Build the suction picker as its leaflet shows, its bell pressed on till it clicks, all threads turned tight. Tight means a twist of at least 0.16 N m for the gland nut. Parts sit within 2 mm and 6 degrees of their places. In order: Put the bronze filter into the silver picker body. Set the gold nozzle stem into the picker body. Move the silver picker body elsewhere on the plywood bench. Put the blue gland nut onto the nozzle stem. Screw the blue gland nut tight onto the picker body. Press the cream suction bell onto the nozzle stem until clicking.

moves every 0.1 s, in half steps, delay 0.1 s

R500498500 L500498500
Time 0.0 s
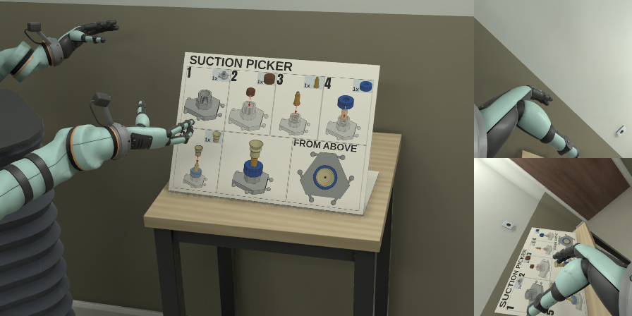C527 R460644590525490596590540480080t513490603i518589604m503590605e374644504 L421632684598489486486504401081t513510603i518411604m503411605e303650669

Lm500501500
Li498500500m500516499
Li496500500m500537488
Li496500500m501548468
Li497500500m502537463
Lm502518471
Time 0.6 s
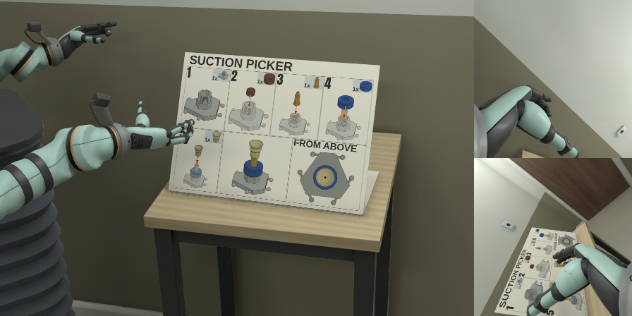C527 R460644590525490596590540480080t513490603i518589604m503590605e374644504 L421632684598489486486504401066t513510603i514411604m504454586e303650669

Lm501505487
Lm500502494
Lm500500496
L500494500
L503486499504504495500
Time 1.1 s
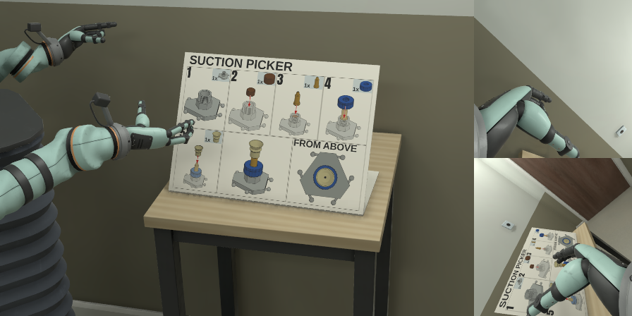C527 R460644590525490596590540480080t513490603i518589604m503590605e374644504 L421632684598489486486504401061t513511603i513411604m505464564e303650669

L506472494509510490500e503502497
L508458488517516486500e506504494
L508446481522520484500e508504496
L508444473528526485500e512506495
L508450469531534489500e513506493
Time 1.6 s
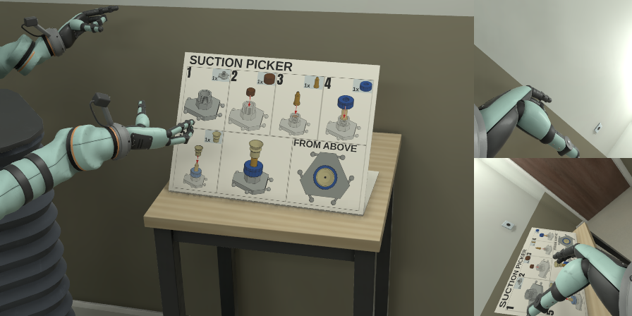C527 R460644590525490596590540480080t513490603i518589604m503590605e374644504 L422621680593481470474521406061t513511603i513411604m505463563e305650668

L507466464534536498500e514508494
L506486466537536509500e517508493
L505508476537532522500e519508493
L506536494532524539500e518508495
L500556515528514551500e518506495
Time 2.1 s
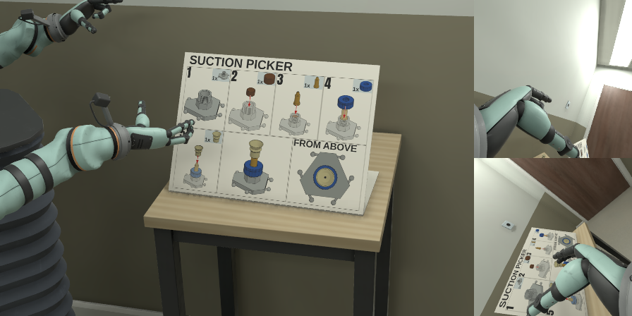C527 R460644590525490596590540480080t513490603i518589604m503590605e374644504 L424619671579505439443544430061t513511603i513411604m505463563e309652666

L493570537526502558500e516506495
L482578557520490565500e518504495
L471578573513480565500e516504495
L461570580510472562500e516504495
L452560580506466556500e514506494
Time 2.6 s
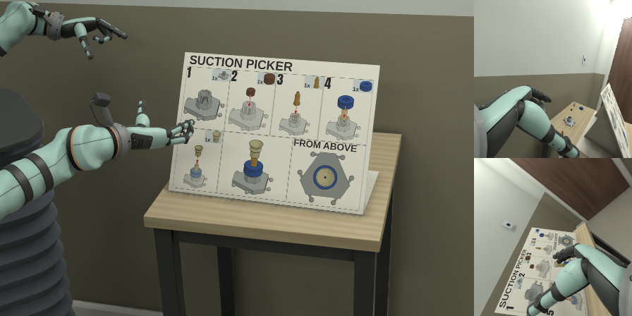C527 R460644590525490596590540480080t513490603i518589604m503590605e374644504 L419642685564557448429517432061t513511603i513411604m505463563e314654665

L448548572504466547500e512504495
L453536559505470539500e509504497
L461524545504476528500e509502499
L475512526501484517500e507502498
L491502510
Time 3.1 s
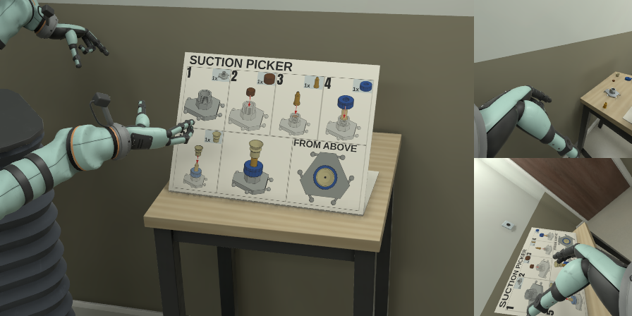C527 R460644591525490596590540480080t513490603i518589604m503590605e374644504 L406654703551579466448496415061t513511603i513411604m505463563e316655664

L499498502501498503500
hold
L501498498
hold
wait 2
L501494498
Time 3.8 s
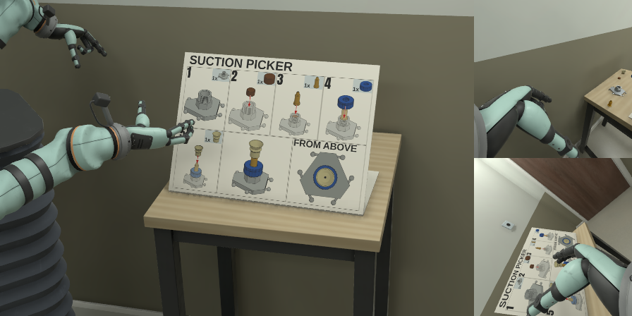C527 R460644590525490596590540480080t513490603i518589604m503590605e374644504 L405654704550580467450496414061t513511603i513411604m505463563e317655663

hold
hold
hold
B501501497
B502504489
B504508478
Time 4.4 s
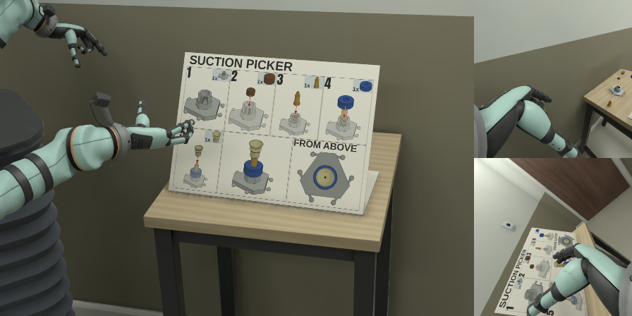C527 R460644590526490596590540480080t513490603i518589604m503590605e374644504 L406653703550580467450496414061t513511603i513411604m505463563e317655664

L499500504 B506512468
B508516459
B510519450
B512522442
B513524436
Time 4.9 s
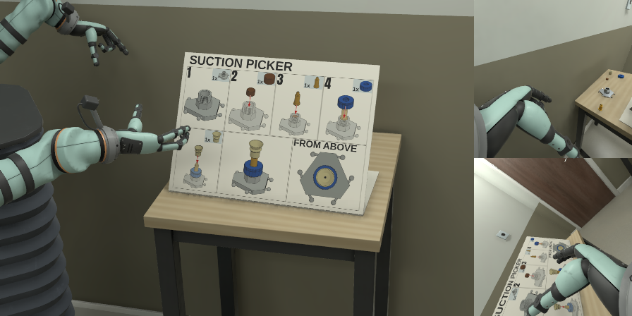C527 R458644584539490592586540468080t513490603i518589604m503590605e361644510 L420654703545580460438496421061t513511603i513411604m505463563e327655677

B515525431
B516527427
B516528424
B516528422
B517528423
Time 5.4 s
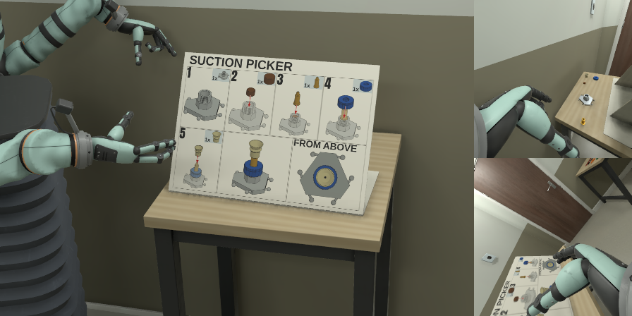C527 R453644573562490578574540446080t513490603i518589604m503590605e339644528 L448654698533580450419496441061t513511603i513411604m505463563e352655697

B516528425
B515527427
B514525431
B513523438
B512521445
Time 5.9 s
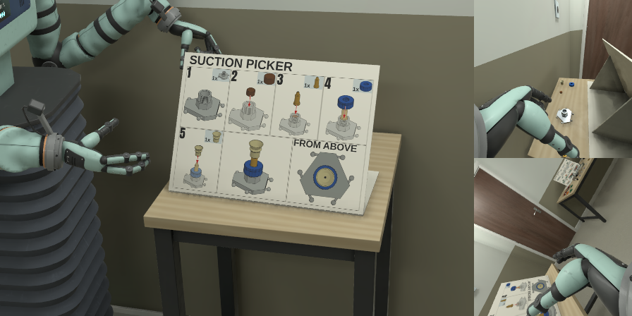C527 R444644564582490557556539427080t513490603i518589604m503590605e323644552 L476654685517580442406496467061t513511603i513411604m505463563e383655711

B510518452
B508515461
B506511470
B504507480
B501503491
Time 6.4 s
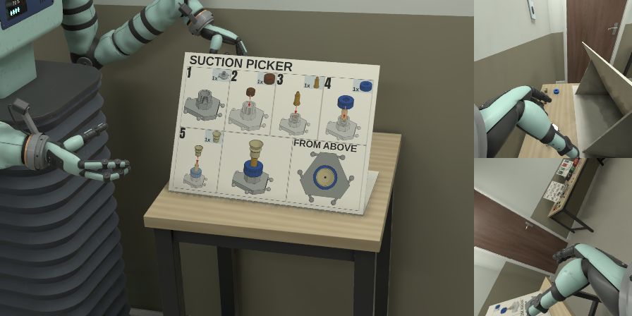C527 R438644559590490542542540418080t513490603i518589604m503590605e316644569 L490654673506580440402496483061t513511603i513411604m505463563e403655715

hold
hold
hold
hold
hold
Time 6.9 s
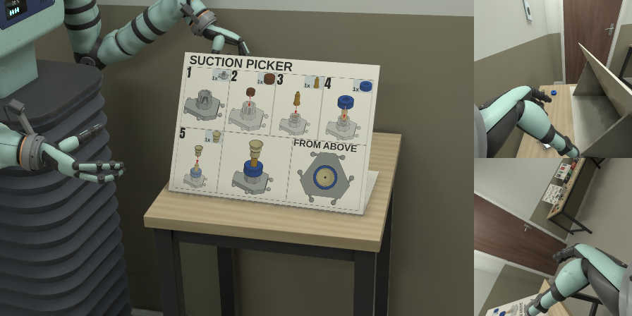C527 R437644558591490540541540418080t513490603i518589604m503590605e316644571 L491654671506580440401496485061t513511603i513411604m505463563e405655715

E504502
E523513
E554529
E586546
E606557
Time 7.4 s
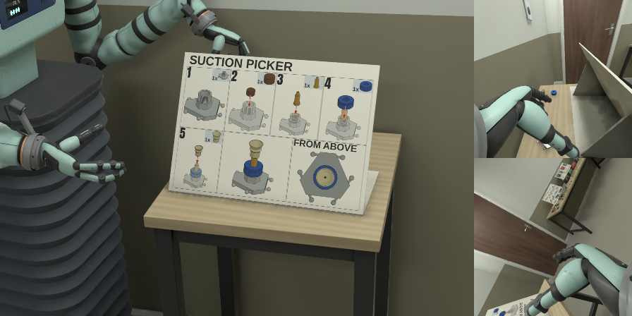C527 R437644558591490541541540418080t513490603i518589604m503590605e316644571 L491654671506580440401496485061t513511603i513411604m505463563e405655715

E609558
E593549
E561533
hold
hold
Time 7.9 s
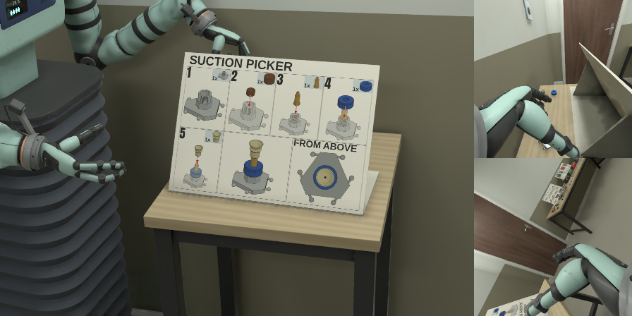C527 R437644558591490541541540418080t513490603i518589604m503590605e316644571 L491654671506580440401496485061t513511603i513411604m505463563e405655715

hold
hold
hold
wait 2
R500506500e501510510 L500506500e503504514
R500522500e505528524 L500522500e506512530
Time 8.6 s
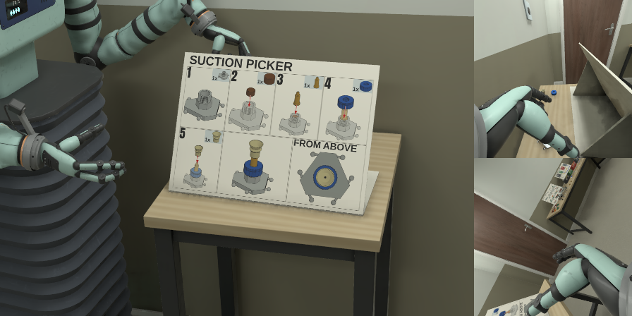C527 R437644558591490541541539418080t513490603i518589604m503590605e316644571 L491654671506580440401496485061t513511603i513411604m505463563e405655715

R500536500e504542530 L500536500e508524539
R500544500e504546528 L500546502e506530536
R502548500500500500500e505546522 L500550502500500502500e504530532
R500542500e505542518 L500542500e506530528
R500496500e500498500 L500496500
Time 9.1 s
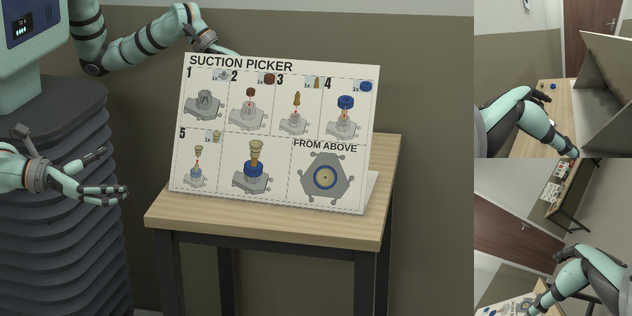C527 R437655558591490541541540418080t513490603i518589604m503590605e317654577 L491665671505580441401495485061t513511603i513411604m505463563e406661724

R500508504e498498492
hold
hold
hold
hold
Le495506484
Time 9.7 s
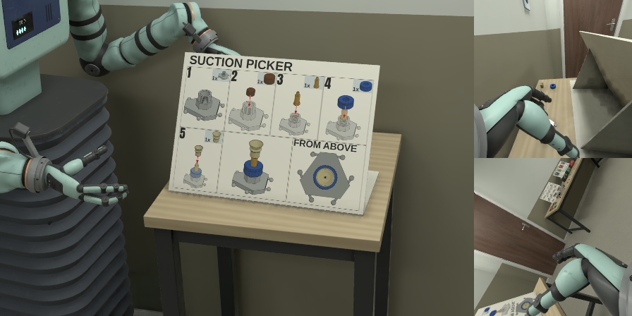C527 R437655558591490541541540418080t513490603i518589604m503590605e317654577 L491665671505580440401495485061t513511603i513411604m505463563e406661724

Le490514461
Le491516453
hold
hold
hold
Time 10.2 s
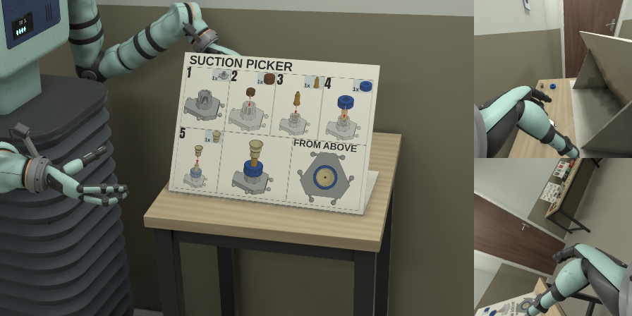C527 R437655558591490541541540418080t513490603i518589604m503590605e317654577 L491665671505580440401495485061t513511603i513411604m505463563e404663716

L502500502500498500500
L518508505500486500500t500494501i500505501e502502492
L534516508500472500500t500489501i500511501e509502489
L542522509500466500500t500488501i500512501e513502489
L546522509500464498500t500487500i500513500e517502489
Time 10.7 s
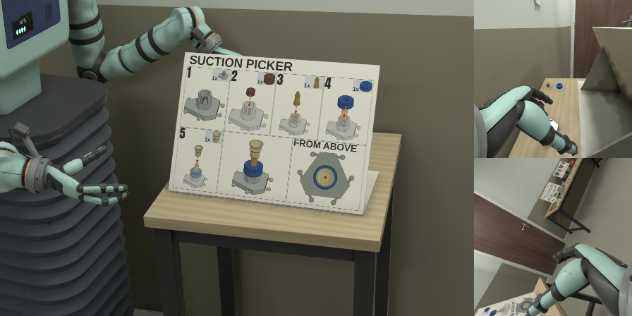C527 R437655558591490541541540418080t513490603i518589604m503590605e317654577 L496668673513580441404494471050t513503604i513419605m505463563e405664715

L545522511500464498500t500488500i500513500e520500495
L545522513500464498500t500488500i500513500e523502489
L547524513500464498500t500495500i500505500e527502486
L549526511500464498500t500490499i500508499m500500499e529502478
L549528511502464498500t500501500i500502500e530502470
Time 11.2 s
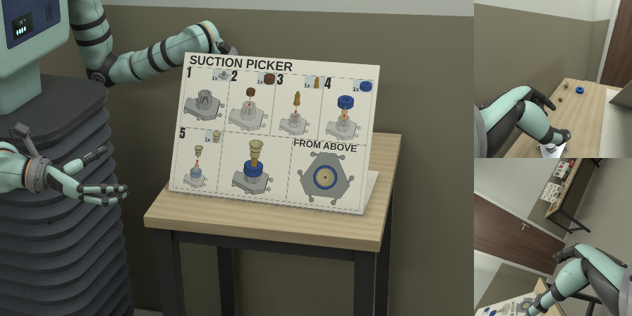C527 R437655558591490541541540418080t513490603i518589604m503590605e317654577 L510675676533580449420495441027t513488605i513435605m505463563e411664712

L549530511502464498500t500497500i500504500e536500474
L551530511502462498500t500497500e541498476
L549528511502462498500t501487498i501512498m500500499e545494479
L545526513502464496500t500499500i500501500m500500501e544494473
L543522515502464496500t500495499i500504499e544492471
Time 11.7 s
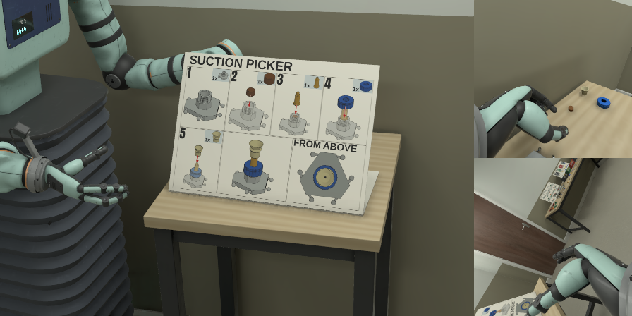C527 R437655558591490540541540418080t513490603i518589604m503590605e317654577 L525684679549580465445497417014t513480604i514443604m505463561e422664705

L543524513502464498500t499503501i499495501m500500501e550488471
L545528511504466498500e556482473
L542532507504476498500e549482479
L534530502502486498500
L518516499
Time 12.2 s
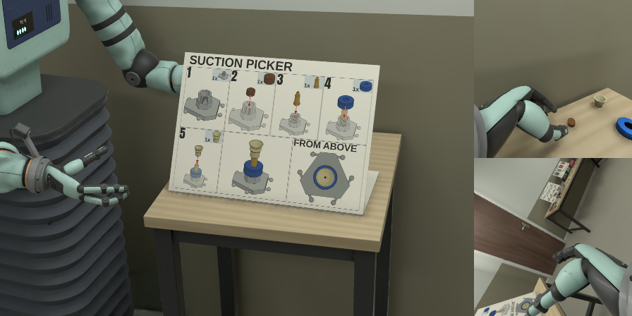C527 R438655558591490540541540418080t513490603i518589604m503590605e317654577 L538693682559579482470500405018t513482604i513440605m505463562e436660698

hold
L498498502
hold
L500500500
L508510496
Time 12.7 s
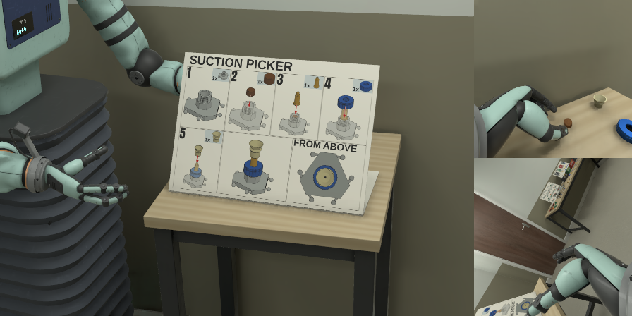C527 R437655558591490541541540418080t513490603i518589604m503590605e317654577 L539695682559579483471500404018t513482605i513440605m505463562e438659697

L516520493
L518522493
L514520497
L508508498
hold
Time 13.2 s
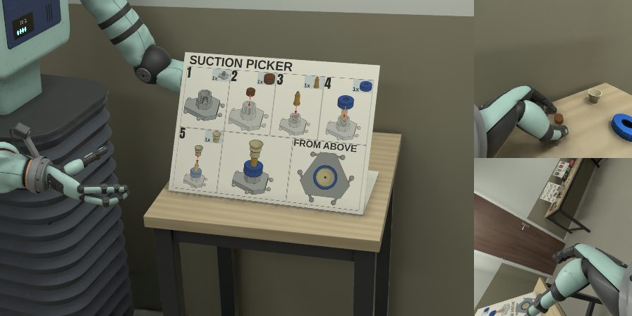C527 R438655558591490541541540418080t513490603i518589604m503590605e317654577 L544700681559579483471501404018t513482605i513440605m505463562e443656695

hold
Lt499501500
Lt499495500i500504500
hold
Li500505500
Lt499495500i500505500
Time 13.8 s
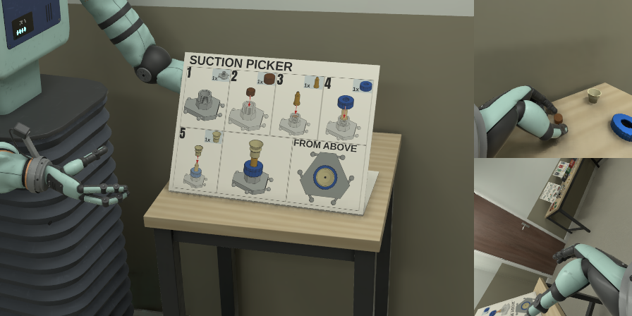C527 R437655558591490541541540418080t513490603i518589604m503590605e317654577 L544700681559579483471500404013t514479605i513443605m505463562e443656694

Lt499495500i500505500
Lt499495500i500505500
Lt499494500i500505500
Lt498494500i500505500
Lt499496499i500503499
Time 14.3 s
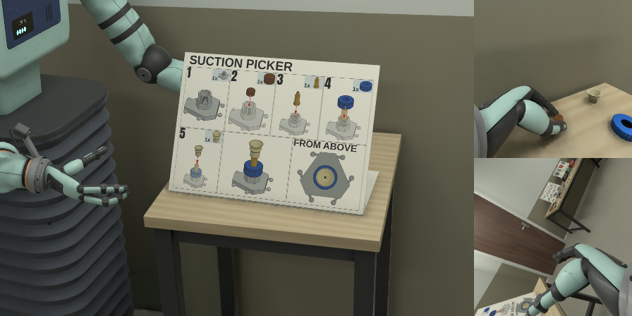C527 R437655558591490541541540418080t513490603i518589604m503590605e317654577 L544700681559579483471500404006t514474605i513448606m505463562e443656694

Lt499493497i501507497m500500498
Lt500489496i502510496m500500497
Lt500488496i502510496
Li502510497m500500497
Lm500500497
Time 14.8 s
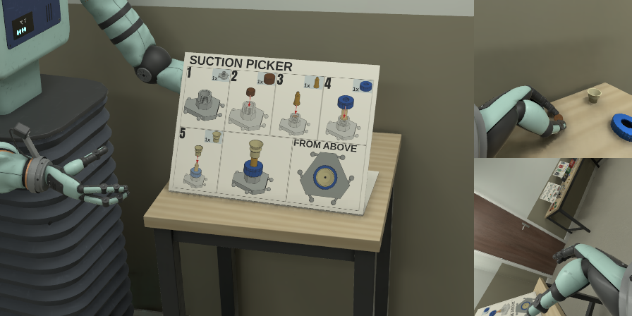C527 R437655558591490541541540418080t513490603i518589604m503590605e317654577 L544700681559579483471500404005t514473605i513450605m505463560e443656694

Lt499492498i500507498
Lt499495499i500504499m500500497
hold
L496480502
L490450499t499493498i501506498
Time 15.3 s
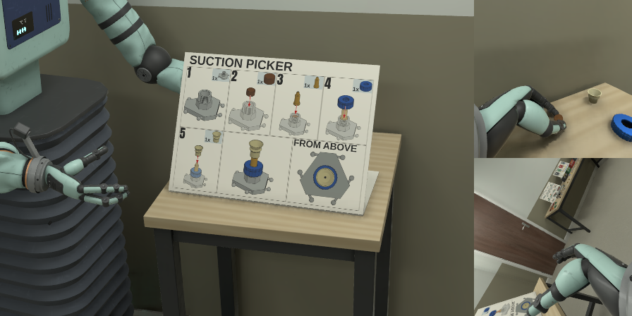C527 R437655558591490541541540418080t513490603i518589604m503590605e317654577 L544700681559579483471500404005t514474605i513449605m505463556e443656694

L470430498500502498500t500494498i501505498
L440428498500504496500t501493498i501506498e443526517
L416446501500504496500t501492498i501507498e426530526
L400478500498506498500t501491498i501508498m500499499e418526537
L394498500500506500500t501490497i502509497m500499498e412520539
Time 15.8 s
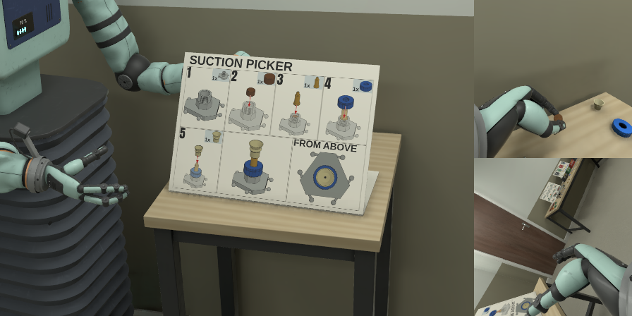C527 R437655558591490541541540418080t513490603i518589604m503590605e317654577 L529685681560577480468501405005t514473605i513449605m505463556e431662698

L394502498502506502500t501490497i502511497e410516527
L412512497500504504500i502511496m500500498e423510517
L442528499500502504500t501490497e449504515
L470530498
L490516499t501491497i501509497
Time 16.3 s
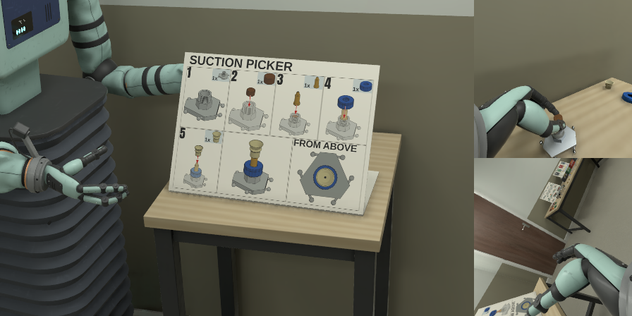C527 R437655558591490541541540418080t513490603i518589604m503590605e317654577 L506689680558579478464500407005t514473605i514449605m506462553e410665705

Lt501494498i500506498
Lt501495499i500504499m500500501
Lm500500502
L500498500
L500502502m500501502
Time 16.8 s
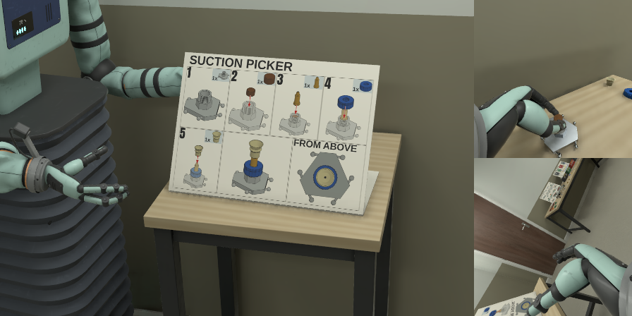C527 R437655558591490541541540418080t513490603i518589604m503590605e317654577 L506690680557579478465500407005t514473605i513449605m506462554e409665706

L500506502
L500508500
L500506500
hold
hold
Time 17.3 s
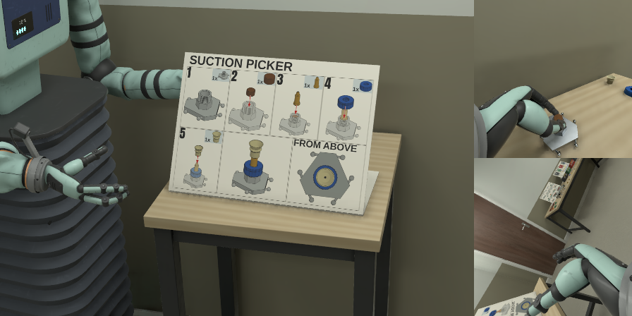C527 R437655558591490541541540418080t513490603i518589604m503590605e317654577 L506692680558579478464500407005t514473605i513449605m506463555e409665706

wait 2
Lt500496499i500504499
Lt500499500i500501500
Lt500501500i500499500
Lt500501500i500498500
Lt500502500i500498500
Lt500502500i500497500
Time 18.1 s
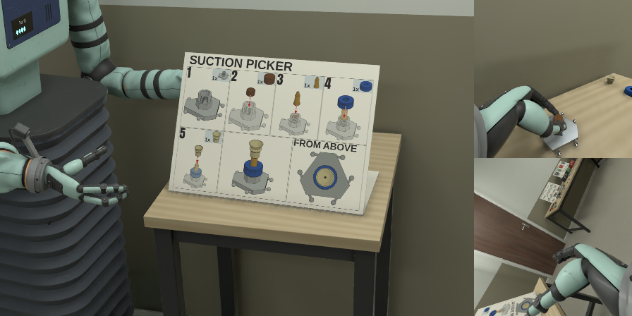C527 R437655558591490541541540418080t513490603i518589604m503590605e317654577 L506692680557579478464500407007t514475605i513448605m506463555e409665706

Lt500506500i500494500m500500501
Lt500507500i500490500m500500504
Lt499505500i499494500
Lm500500505
hold
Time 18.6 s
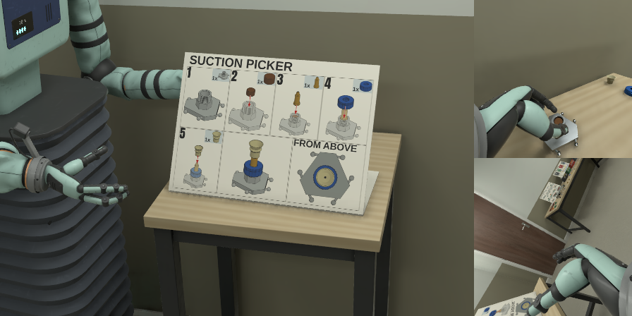C527 R437655558591490541541540418080t513490603i518589604m503590605e317654577 L506692680557579478465500407018t514481605i513439605m506464558e409665706

hold
Lm500500501
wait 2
L487470511500502504500
L477446523498506508500m500500501e489498523
L478446533493510516500e500494538
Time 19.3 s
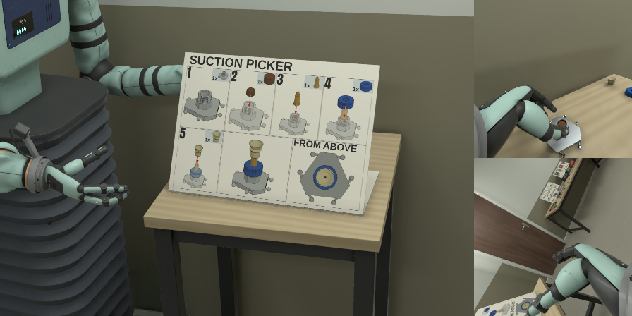C527 R437655558591490541541540418080t513490603i518589604m503590605e317654577 L504688682555580477463499407018t513482605i512439605m506464562e408665706

L481456541486512525500t500498499i500503500e502494530
L473466542478512525500t500494499i501504500m499500500e487496519
L458478538473506516500t500498500i500502500e465498514
L440490528472498504500e434492524
L425500522472490494500e408482537
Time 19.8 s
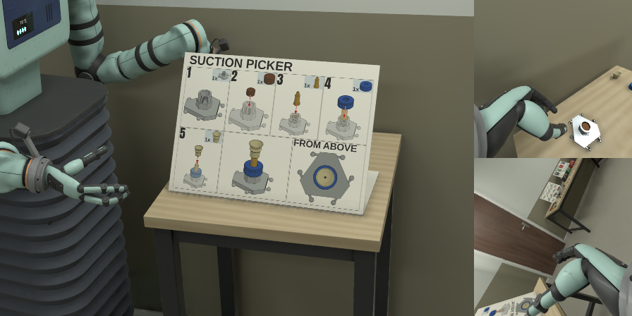C527 R438655558591490541541540418080t513490603i518589604m503590605e317654577 L495679692539582458458475413013t513479604i513442605m505464562e404664714

L419516511481488485500t500501500e388470537
L424528501493492476500
L432528494508500474500
L441524488519508477500
L453518485523514479500
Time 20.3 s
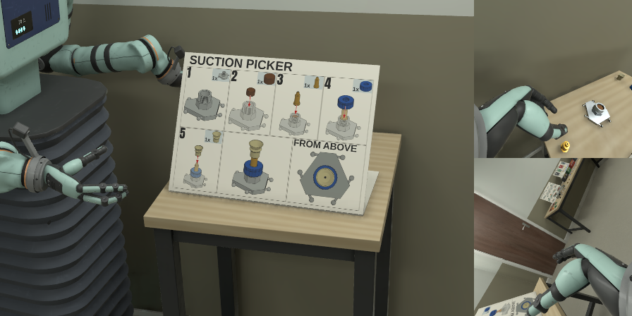C527 R437655558591490541541540418080t513490603i518589604m503590605e317654577 L474685693555570455457477412015t513480605i513441605m505464562e375656721

L467516482525516481500e467476516
L487524477521514487500
L505528476514510493500
L509518487508506496500
L504504494502502498500
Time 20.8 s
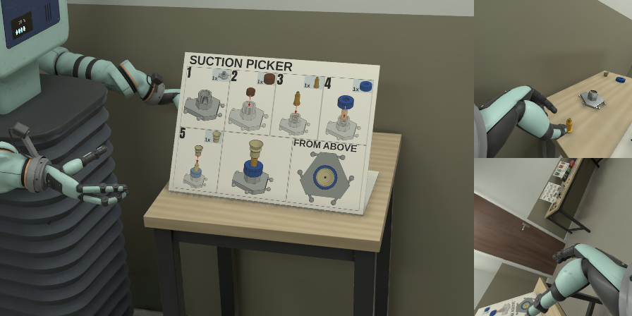C527 R437655558591490541541540418080t513490603i518589604m503590605e317654577 L470691688559571461445500416015t513480605i513441605m505464562e368652723

hold
hold
hold
hold
L502500502
hold
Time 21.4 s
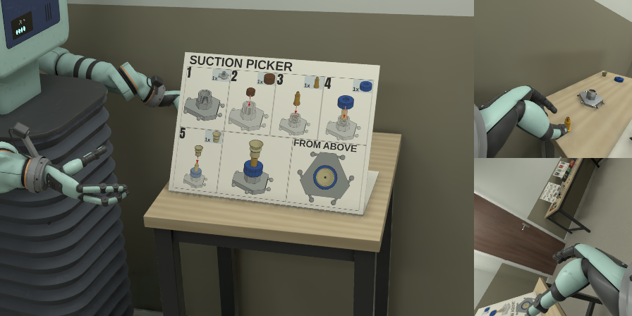C527 R437655558591490541541540418080t513490603i518589604m503590605e317654577 L470691687559571461445500416015t513480605i513441605m505464562e368652722

hold
hold
L510510493
L521520487
L521520487
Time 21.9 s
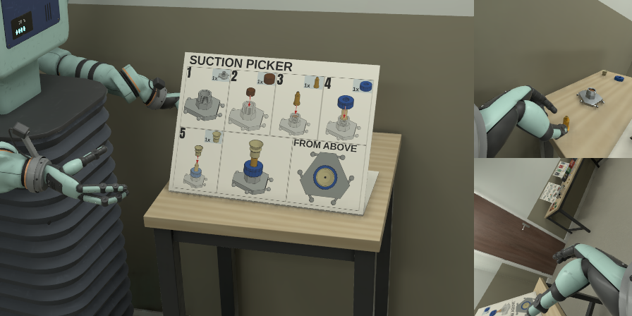C527 R437655558591490541541540418080t513490603i518589604m503590605e317654577 L471694687559571461445500416015t513480605i513441605m505464562e369653722

L517518489
L510510493
hold
hold
Lt500497500i500503500
Lt500494500i500505500
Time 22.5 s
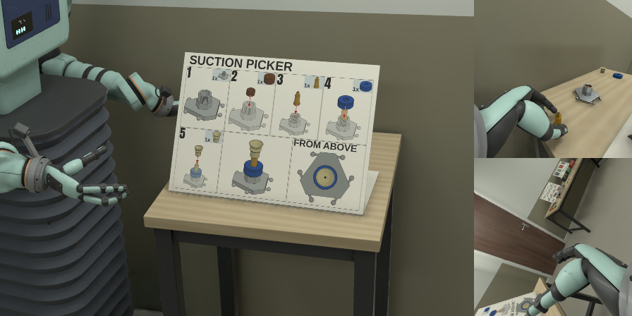C527 R437655558591490541541540418080t513490603i518589604m503590605e317654577 L474697685559571461445500416015t513480605i513441605m505464562e373656719

Li500505500
Lt500495500i500506500
Lt500495500i501506500
Lt500495500i501506500
Lt500495500i501506500
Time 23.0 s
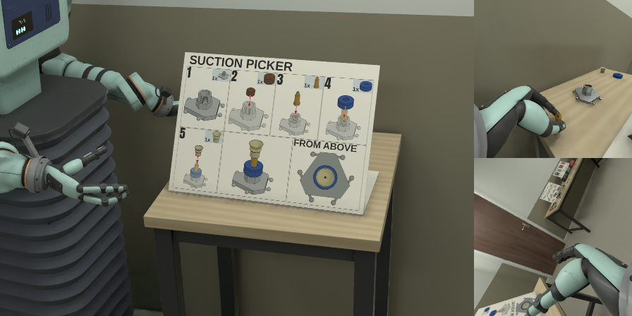C527 R437655558591490541541540418080t513490603i518589604m503590605e317654577 L474697685559571461445500416004t513473605i513449606m505464562e373656719

Lt500499499i500502499
Lt501493497i501508497m501500499
Lt501487495i502513494m501500497
Lt501483494i502516494
Lm500500497
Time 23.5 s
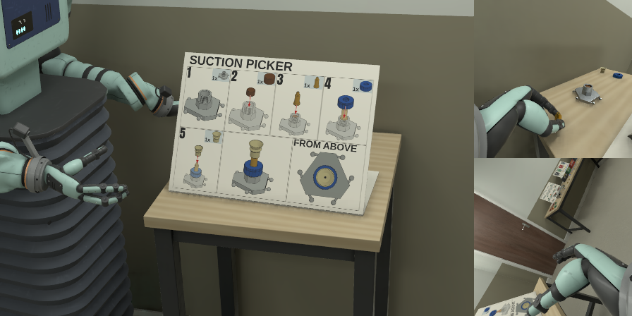C527 R437655558591490541541540418080t513490603i518589604m503590605e317654577 L474697685559571461445500416001t513471604i514452605m506464561e373656719

Li503514494m500500497
Lt502484494
Lm500500497
L502492500
L510466501502500502500e510502507
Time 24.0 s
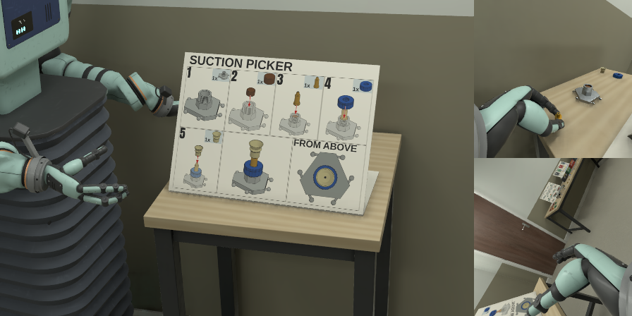C527 R437655558591490541541540418080t513490603i518589604m503590605e317654577 L474697685559571461445500416000t512470604i515452605m506464556e373656719

L526440502506502506500i501515494m500500498e526510504
L556434501511506515500e561526492
L580436501513508523500e600538478
L584442497508514529500t504485495m500499498e618532477
L575448490500518530500e617522479
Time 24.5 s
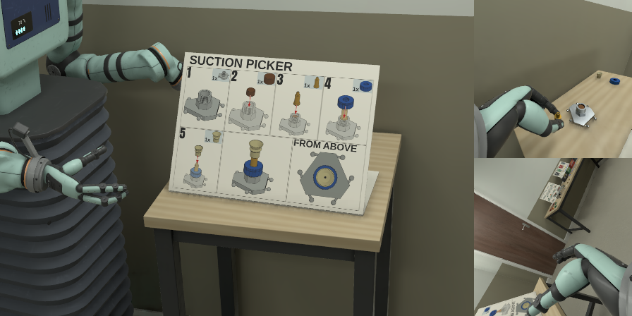C527 R437655558591490541541540418080t513490603i518589604m503590605e317654577 L488682685547581464441499419000t512470604i515451605m506464554e386661718

L553462481487516521500
L536478474475510509500
L524498475472500492500t503488496i501513495
L517516481479492479500t503489496i501511495
L520524495494490472500t503487496i501513495
